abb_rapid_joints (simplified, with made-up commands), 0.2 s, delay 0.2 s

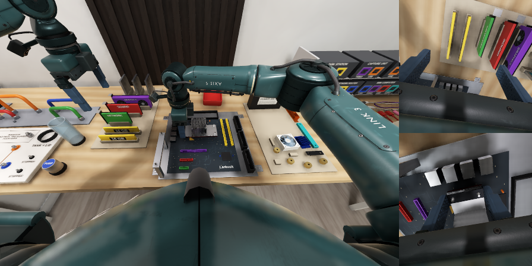R joints 90 2 -95 77 -89 85 -17, 456 64 40, 0 0 -100, 100 3 0, 57. L joints 107 59 -91 96 101 -102 -50, 460 317 191, 0 0 -100, 100 3 0, 110. Torso joints 284. Base. Head 0 50. Camera 106 0 428, 64 0 -77, 0 -100 0
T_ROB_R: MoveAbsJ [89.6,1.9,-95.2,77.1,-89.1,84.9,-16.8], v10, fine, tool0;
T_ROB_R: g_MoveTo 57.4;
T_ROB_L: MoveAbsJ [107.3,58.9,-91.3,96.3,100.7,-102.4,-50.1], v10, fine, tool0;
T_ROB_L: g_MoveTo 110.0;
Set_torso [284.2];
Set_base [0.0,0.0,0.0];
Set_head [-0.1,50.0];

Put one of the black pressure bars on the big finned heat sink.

T_ROB_R: MoveAbsJ [89.3,1.9,-95.4,77.1,-89.4,84.6,-16.7], v10, fine, tool0;
T_ROB_R: g_MoveTo 52.5;
Set_base [-0.2,-0.1,0.0];
